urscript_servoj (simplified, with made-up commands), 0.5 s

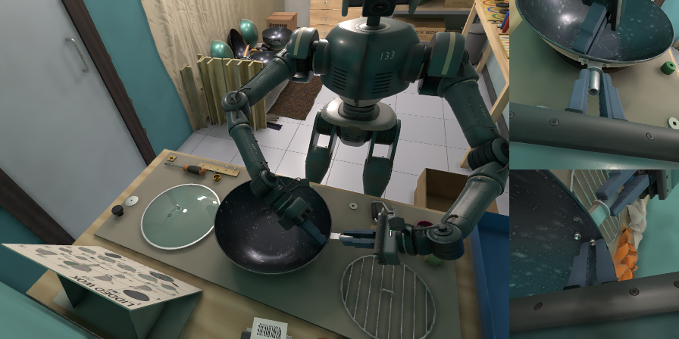R joints 77 28 -95 70 -42 31 29, 603 0 95, 25 83 -50, 25 44 86, 7. L joints 62 29 -64 59 -53 65 -82, 580 68 106, 1 -91 -42, -100 -1 -1, 14. Torso joints 350. Base. Camera 1004 55 748, -63 -35 -69, -40 91 -10
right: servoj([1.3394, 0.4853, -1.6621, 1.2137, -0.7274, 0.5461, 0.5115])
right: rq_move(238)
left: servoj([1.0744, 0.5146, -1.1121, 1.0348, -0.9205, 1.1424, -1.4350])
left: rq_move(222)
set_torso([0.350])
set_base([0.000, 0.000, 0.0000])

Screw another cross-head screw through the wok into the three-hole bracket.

right: servoj([1.4322, 0.4533, -1.7950, 1.1958, -0.6219, 0.5493, 0.8300])
right: rq_move(243)
left: servoj([1.0741, 0.5071, -1.1132, 1.0266, -0.9176, 1.1506, -1.4392])
left: rq_move(255)
